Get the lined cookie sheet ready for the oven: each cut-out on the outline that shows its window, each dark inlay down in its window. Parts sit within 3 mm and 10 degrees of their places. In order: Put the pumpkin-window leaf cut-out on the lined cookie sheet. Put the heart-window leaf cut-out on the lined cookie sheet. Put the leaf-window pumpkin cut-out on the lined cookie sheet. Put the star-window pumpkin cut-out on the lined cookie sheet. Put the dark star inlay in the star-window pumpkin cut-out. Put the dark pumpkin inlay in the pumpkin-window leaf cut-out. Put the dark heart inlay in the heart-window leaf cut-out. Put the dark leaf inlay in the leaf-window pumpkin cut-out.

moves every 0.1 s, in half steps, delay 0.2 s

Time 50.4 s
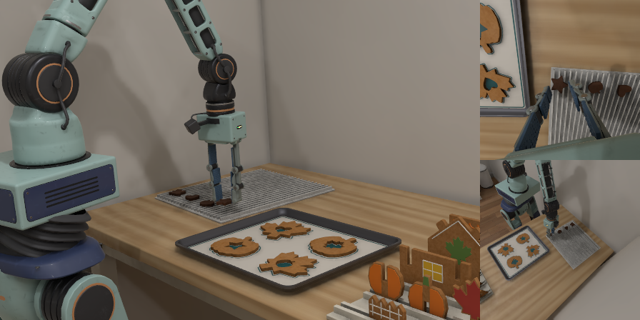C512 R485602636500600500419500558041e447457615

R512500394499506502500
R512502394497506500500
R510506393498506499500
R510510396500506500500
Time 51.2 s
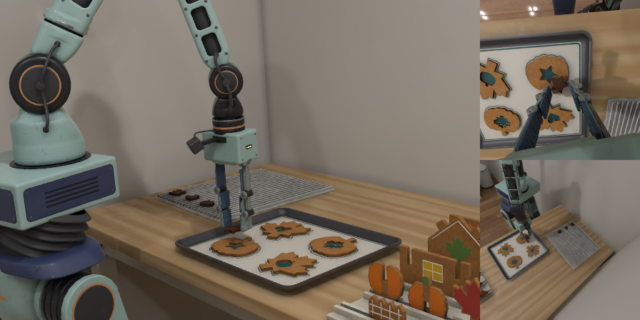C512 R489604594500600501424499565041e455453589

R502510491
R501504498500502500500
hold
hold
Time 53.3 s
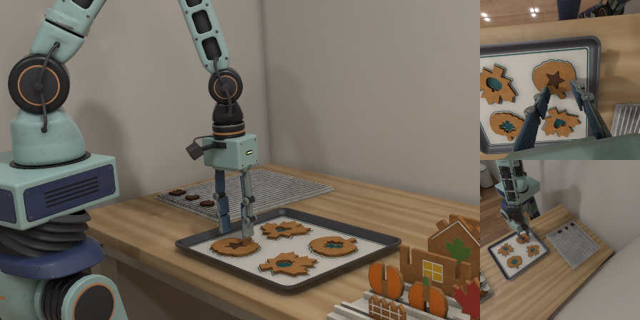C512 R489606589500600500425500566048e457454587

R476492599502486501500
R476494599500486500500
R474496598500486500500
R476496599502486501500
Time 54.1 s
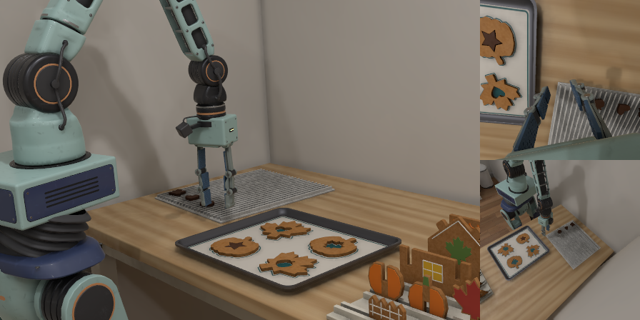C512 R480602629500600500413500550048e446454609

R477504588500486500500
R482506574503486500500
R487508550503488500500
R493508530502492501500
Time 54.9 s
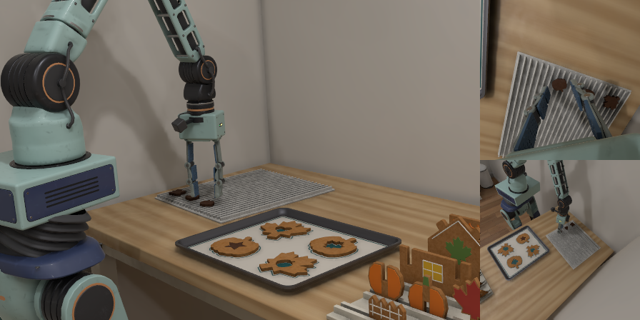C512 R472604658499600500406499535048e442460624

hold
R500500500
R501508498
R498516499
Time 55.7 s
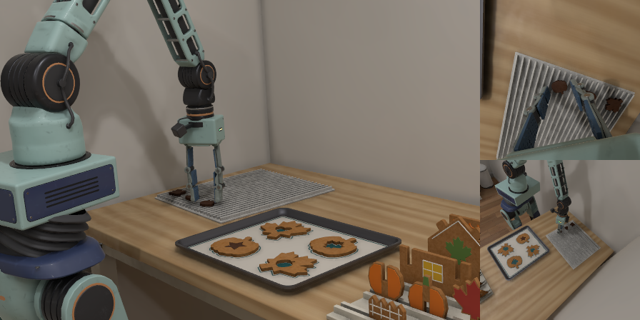C512 R472607657500600500406499535048e442461625

hold
hold
R500500500500500500484
hold
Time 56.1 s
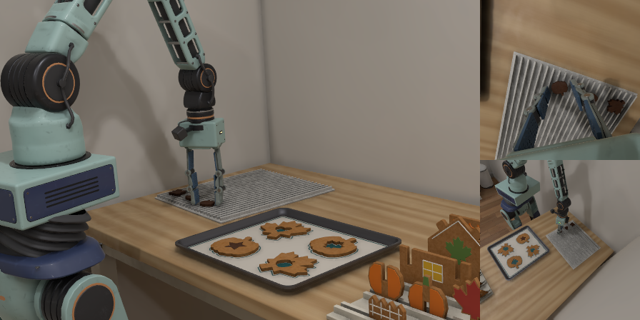C512 R472609657500600500406500535048e443462626

hold
hold
hold
hold
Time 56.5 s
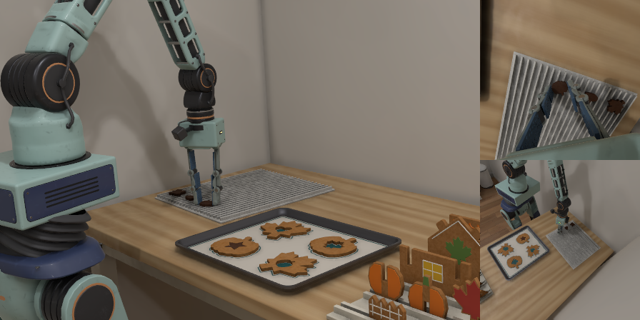C512 R472609657500600500406500535034e443462626

hold
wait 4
R500496500
R500490500
R500478500
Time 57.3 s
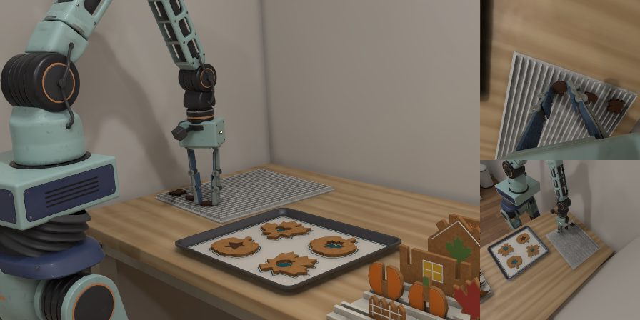C512 R472609657500600500406500535032e443462626

R500472500
R500480500
hold
R500500500
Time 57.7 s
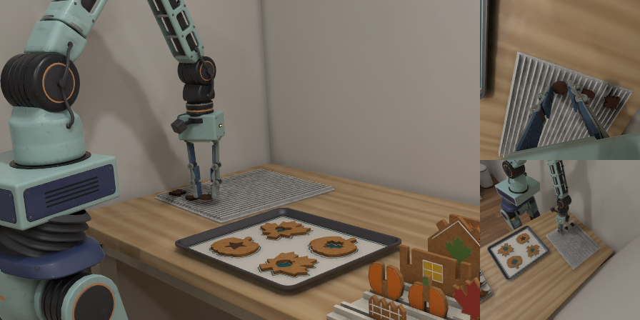C512 R472604657500600501406500535032e442460624

hold
R501498498500502500500
R504494488500506500500
R510490473500512500500
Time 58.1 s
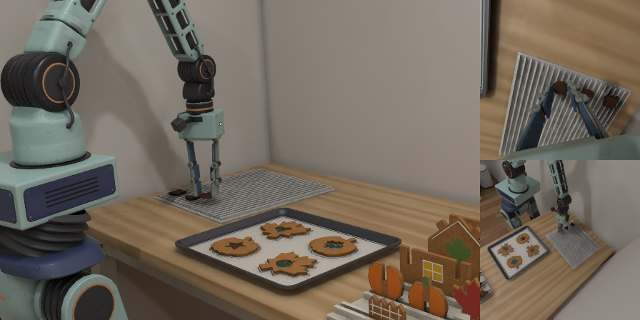C512 R472604657500600500406500535032e441459623

R522488444500520500500
R532488419500526500500
R538490401500530500500
R539494397498530499500
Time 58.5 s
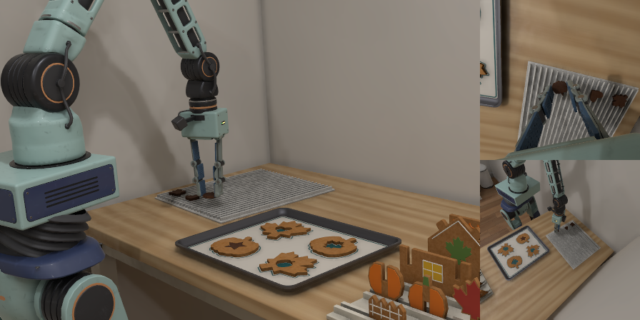C512 R475602649500600501411500545032e441457620

R539496397497530500500e514490461
R541496398499530502500e517492460
R541498398500528500500e522494457
R540500395498530499500
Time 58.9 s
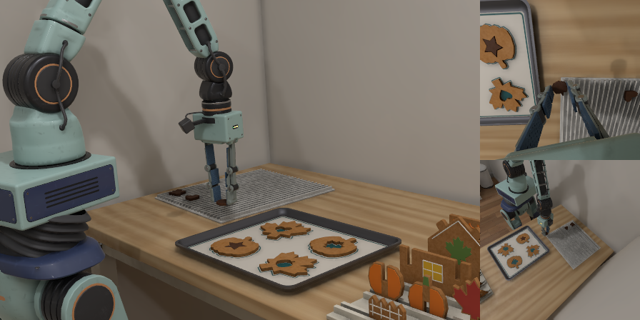C512 R484600627500600500423500564032e445454610

R539500397498530499500
R541502398498530499500
R541504398498528499500
R540504400499528502500
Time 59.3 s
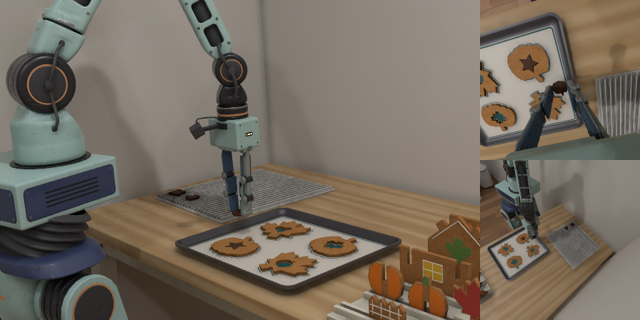C512 R492600604500600501440500580032e450453600

R538506399499530502500
R540508395498530499500
R540510400498528499500
R538512401498530499500
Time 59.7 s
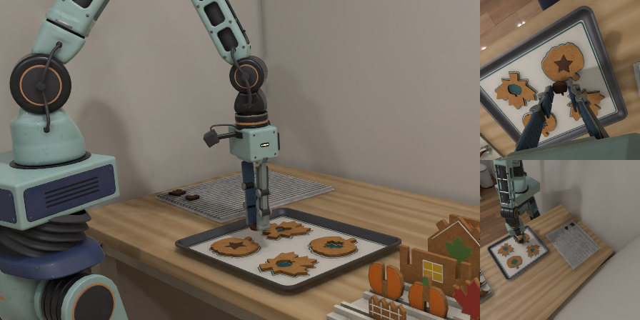C512 R501601582500600500459500591032e457455589

R535518409498530499500
R529520424500528500500
R520520450500522500500
R512520474498518499500
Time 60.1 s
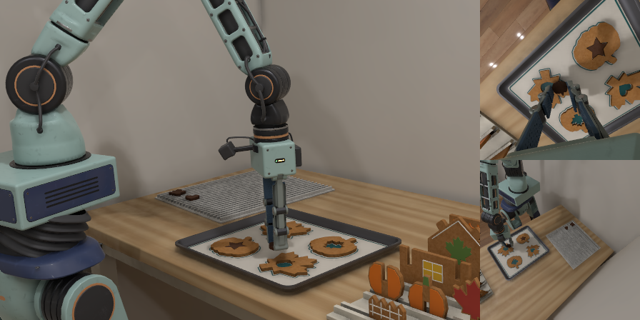C512 R509604561500600500479500598032e464460580

R504512491
hold
hold
hold
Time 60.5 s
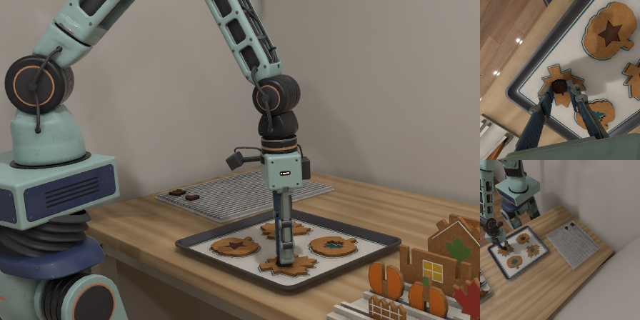C512 R511608556500600500490500599032e469464577

R500502500500498500500
R500506500500496500500
R500508500
R500506500
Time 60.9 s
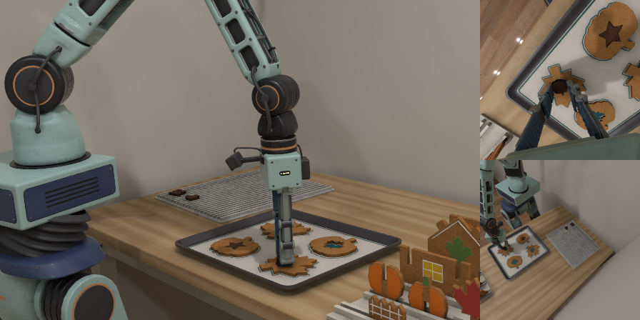C512 R511608556500600500489500599032e469464577

R500504500
R500502500500500500507
hold
hold
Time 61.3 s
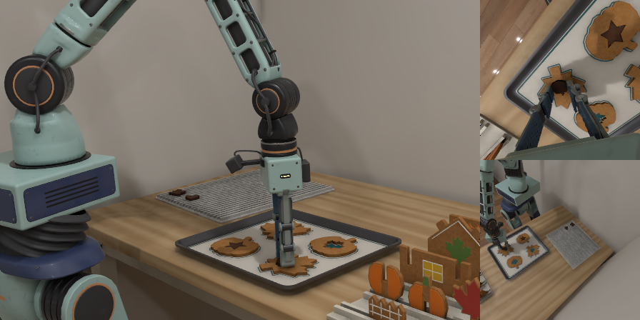C512 R511609556500600500488500599033e470464576

hold
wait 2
R500490500
R499480504500498500511
R489476529500492500500
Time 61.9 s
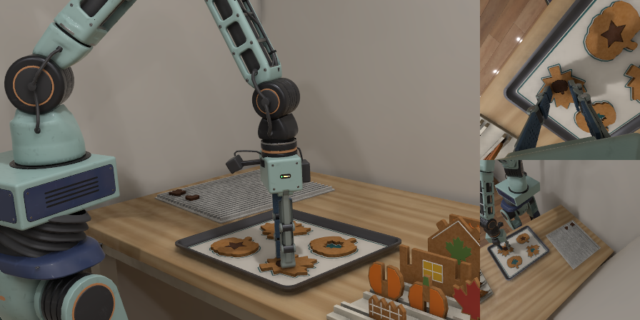C512 R511609556500600500488500599040e470464576

R476478559500486500500
R465484584500476500500
R460488595500468500500
R458492601500466500500
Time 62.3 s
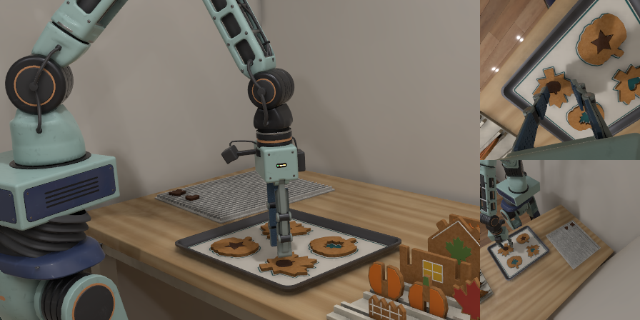C512 R508605562500600500482500598050e465460580

R456492602502466501500
R458494601502466501500
R459496599502466501500
R458496601500466500500
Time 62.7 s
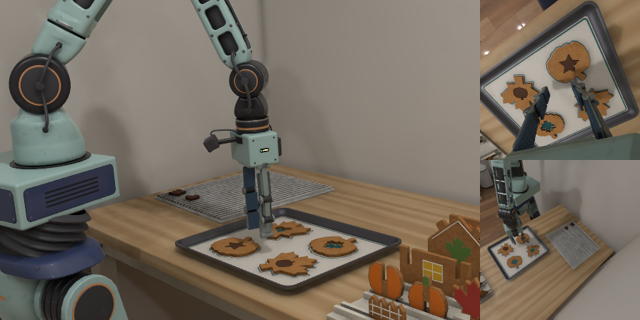C512 R499602584500600500459500591050e458455589

R459496602500466500500
R458498601502466501500
R458500601502466501500
R458498601502464501500
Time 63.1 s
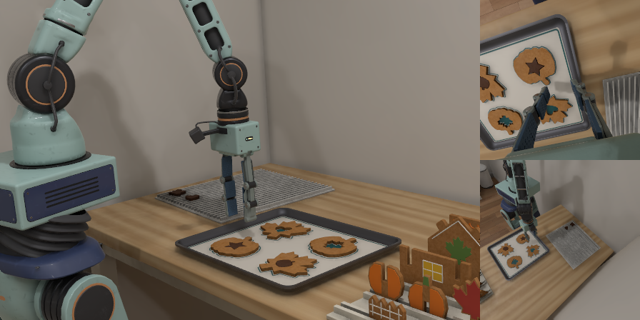C512 R491601605501600499437501578050e451453599

R458498601502466501500
R456500602502466501500
R456502602502466501500
R458502601500466500500
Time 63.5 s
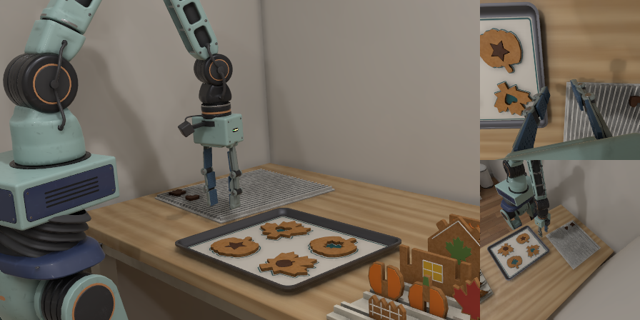C512 R482601627500600500419500559050e446453609

R459502602500466500500
R458502601502466501500
R459504599502466501500
R462506591503466500500
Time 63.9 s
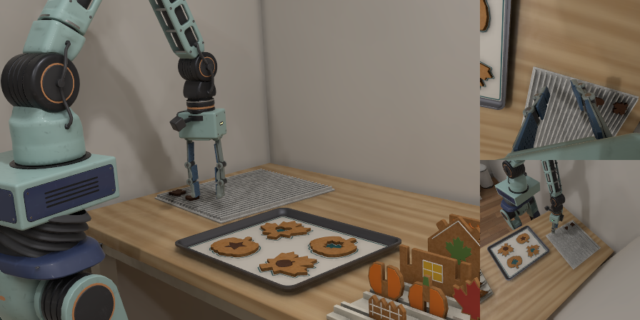C512 R473601647500600499408500539050e440456619

R468508576503466500500e485520536
R479508552502472501500
R487508530500482500500
R495506514
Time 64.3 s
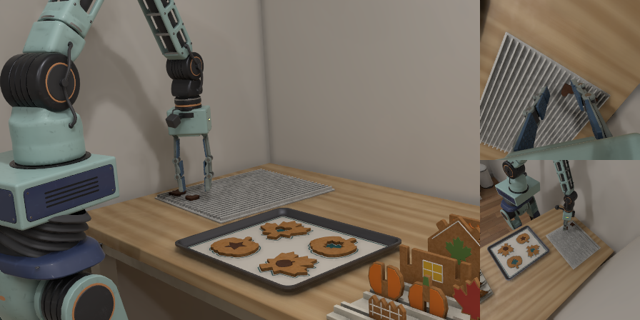C512 R464603669500600500401500511050e437460628

R499502504503496500500
hold
hold
hold
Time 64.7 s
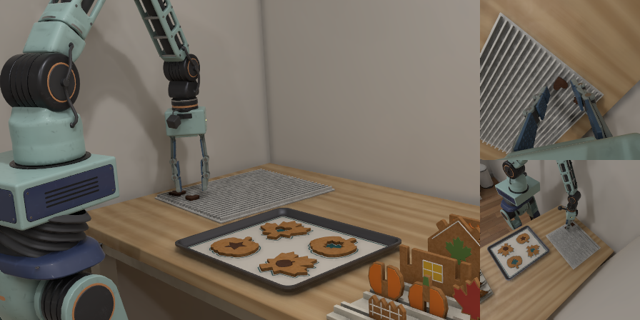C512 R463604673500600500400500502050e436462631

hold
R497508500500508500500
R496516502499514502500
R497520500
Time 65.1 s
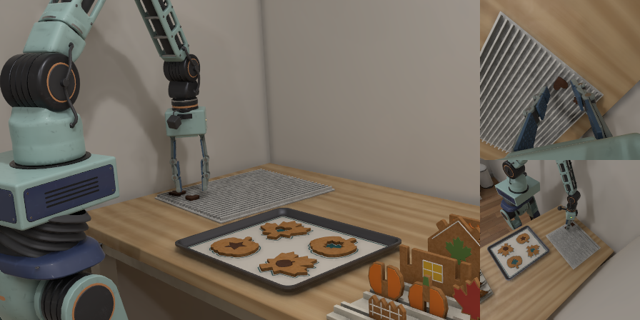C512 R463604673500600501400500502050e436462630

R500518500
R500512500
R499506502
hold
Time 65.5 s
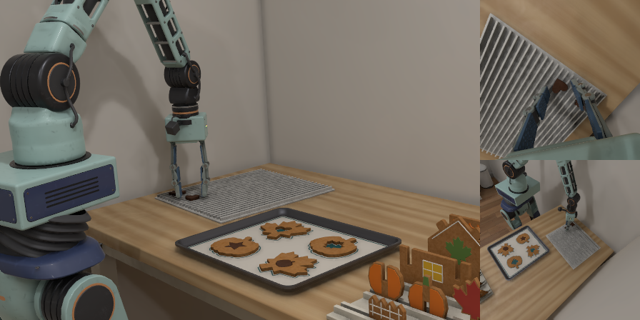C512 R462608673499600500400499508051e437464633

R500500500500500500483
hold
hold
hold
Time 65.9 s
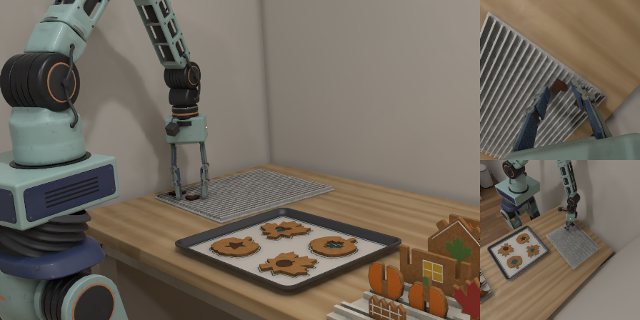C512 R462608673499600500400499508047e437465633

hold
hold
hold
hold
hold
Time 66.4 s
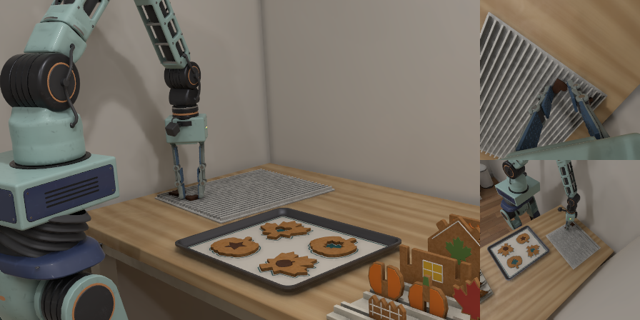C512 R462608673499600500400499508034e437465633

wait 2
R500498500
R500492500
R500478500
R500470500
R500478500
hold
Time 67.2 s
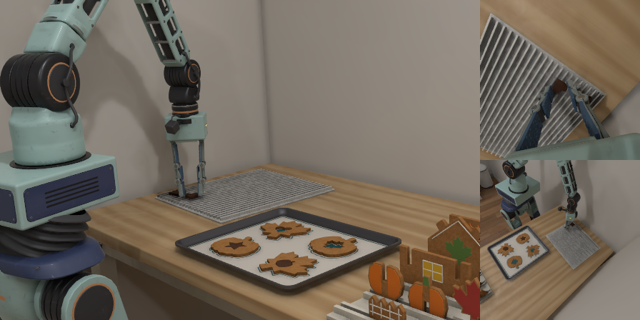C512 R462606673499600500400499508034e437463632

hold
R507496490498504499500
R518490476498508499500
R537488450500512500500
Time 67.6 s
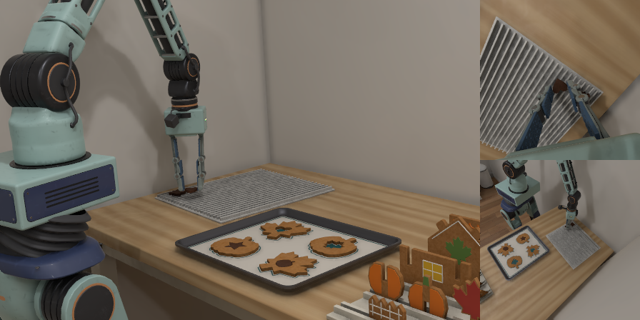C512 R462604673499600500400499508034e436462631

R556490427500514500500
R566492415500516500500
R568494411500516500500
R570498410500516500500
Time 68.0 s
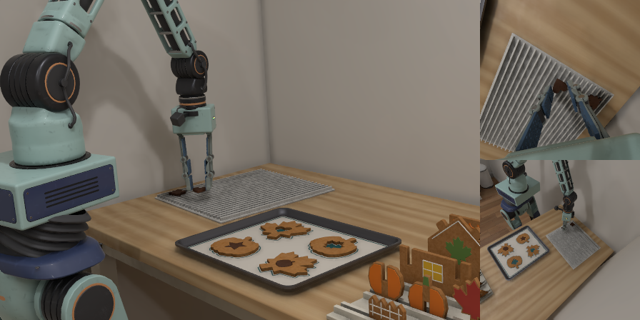C512 R470601663500600500401500516034e439459625

R568498411498516499500
R567500413498516499500
R567502413500516497500
R567506413500516500500
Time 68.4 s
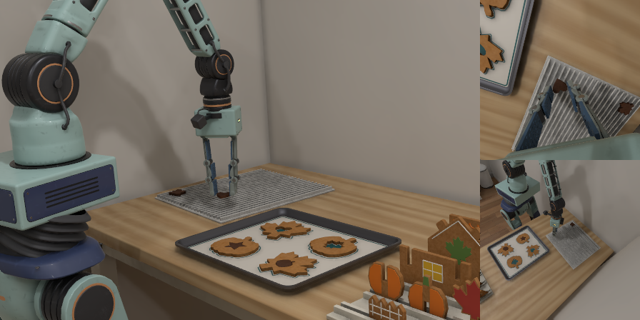C512 R484601644500600500404500528034e447457615

R566506412500516500500
R567508413498516499500
R568512416498516499500
R560518423498516499500
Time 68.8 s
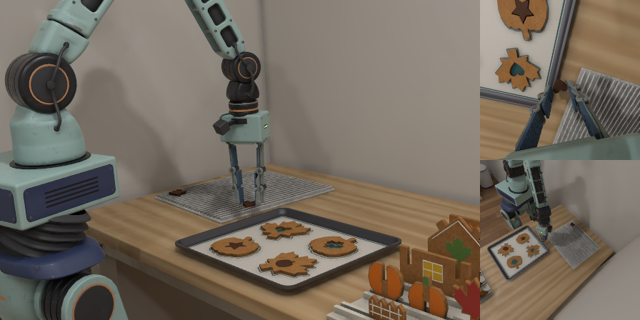C512 R499601625500600500408500539034e455458605

R552520434498516499500
R532520457500512500500
R516518479501508498500
R506512492
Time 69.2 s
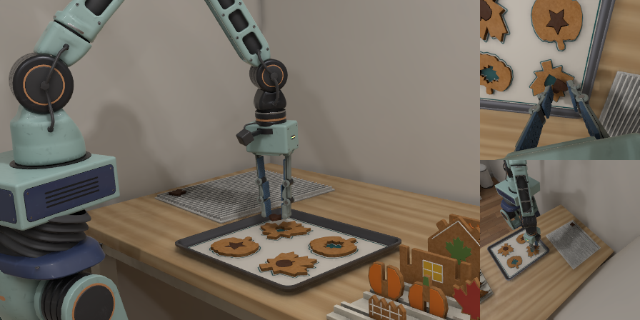C512 R512605608500600500413500550034e464462598

R501504498498502499500
hold
hold
R499502502
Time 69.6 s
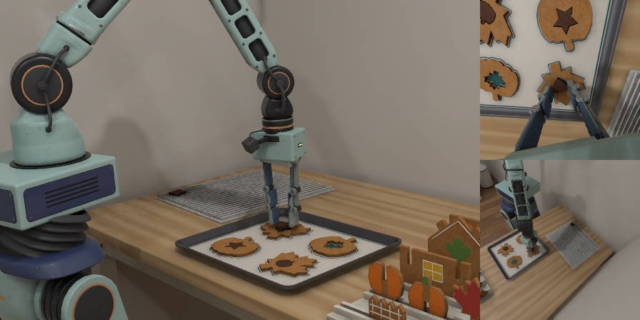C512 R514607605500600500415500553034e466464597

R498506503
R498508503
R499506502
hold
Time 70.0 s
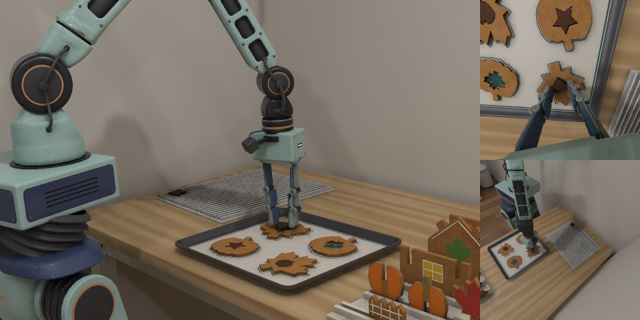C512 R514608605501600500416501553034e466465597

R500502500500500500506
hold
hold
hold
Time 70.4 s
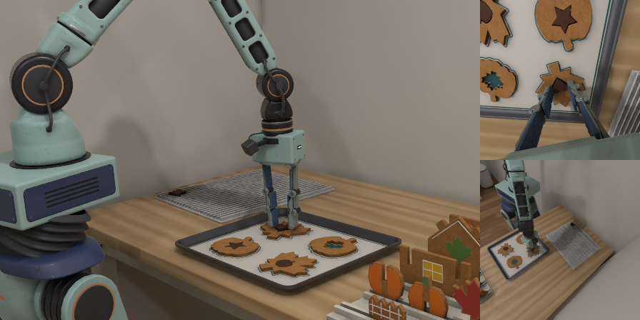C512 R514609605500600500415501553034e467465598

hold
hold
R500490500
R496480505500502500520
R481478526500506500500
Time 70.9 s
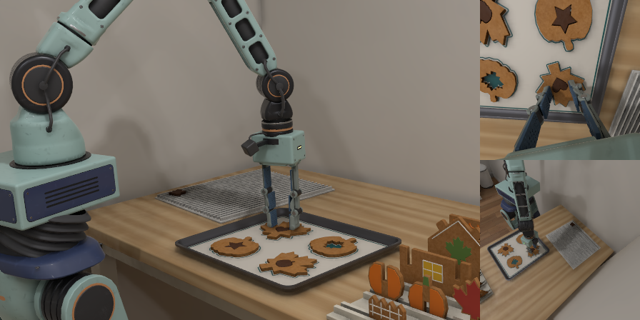C512 R514609605500600499415501553040e467465598

R463480550500514500500
R448484571500522500500
R438490581502528501500
R436494582502530501500
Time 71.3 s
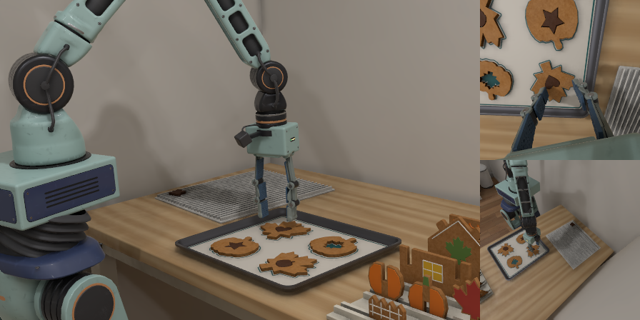C512 R510605611501600500418501558060e462462601

R436494587500530500500
R437494585500530500500
R435496584502530501500
R435498584502532501500
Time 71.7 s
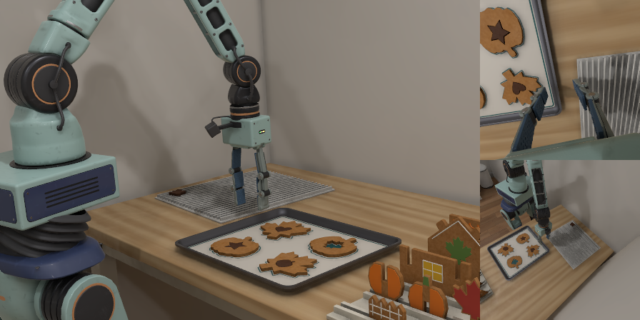C512 R496603629501600500433500574060e452459612

R434498585500532500500
R434500585500530500500
R436500582502530501500
R437500585502530501500e441512549
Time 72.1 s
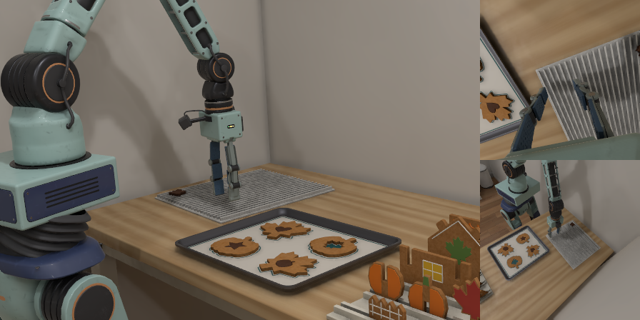C512 R482602648501600500452500588060e440459623

R438500586500530500500
R433502587500532500500
R436504582500532500500
R443504577502530501500
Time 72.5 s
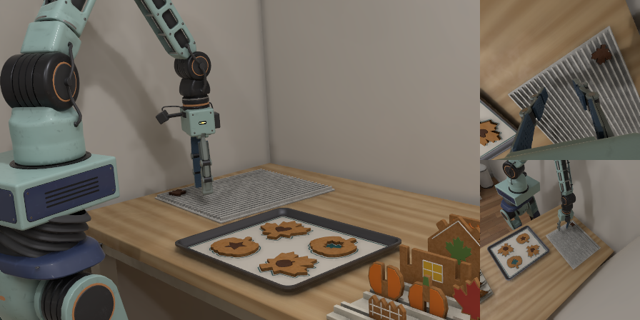C512 R468602666501600500473500596060e428461634

R452506564502528501500
R467508545502524501500
R480508527500518500500
R492504511
